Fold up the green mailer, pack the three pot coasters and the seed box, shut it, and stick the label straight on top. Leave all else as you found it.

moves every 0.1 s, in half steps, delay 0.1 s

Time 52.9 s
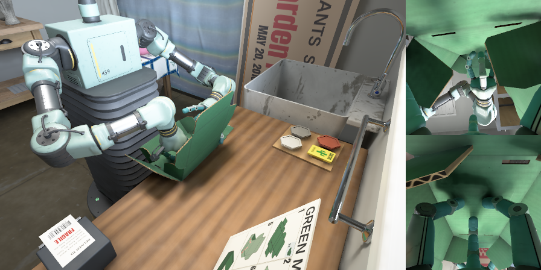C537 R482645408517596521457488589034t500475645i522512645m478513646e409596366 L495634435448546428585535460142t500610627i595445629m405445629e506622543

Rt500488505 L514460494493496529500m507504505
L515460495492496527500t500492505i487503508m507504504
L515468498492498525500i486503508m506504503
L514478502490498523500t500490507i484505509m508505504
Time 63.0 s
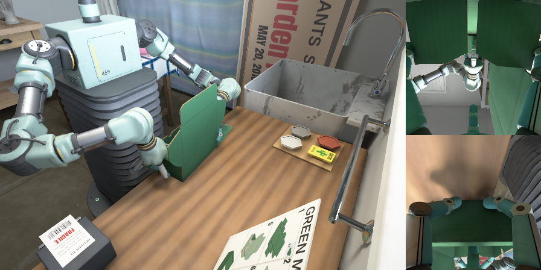C537 R469643393518595527457483589046t500469645i523513644m469518645e392595359 L499626435443526422576551461142t500594639i582451638m422455642e503626543

R499504501477500517500t500508499i492495498m511494498
R496502499492500506500t500508498i492495497m511494497
R494498495507500495500t500508498i492495497m511494496
R493496493518500486500t500508498i492496497m511494496
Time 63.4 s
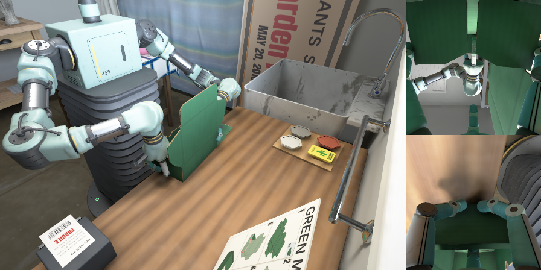C537 R469645392508599512458493590022t500480643i513507641m480511643e399590359 L499626435443526422576551461142t500594639i582451638m422455642e503626543

R491494492523500483500t500507498i492496497m511494496
R492492491524500482500t500507498i492496497m511494495
R492492491523500483500t500506499i491496497m513494495
R494490492520500486500t500506499i490496496m515493493
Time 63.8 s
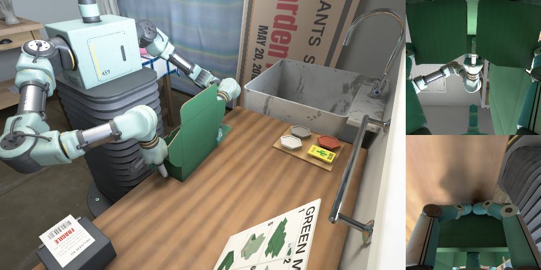C537 R468644392514597521457487589008t500489640i508502639m484508643e393593358 L499626434443526422576551461142t500593639i581451639m422455642e503626543

R496488496516500488500t500506498i489496495m517492492
R496488496515500489500t500508497i487495493m519491490
R497488497514502491500t500509496i485494492m521490488
R497488497514502491500t500510495i484494490m522489486
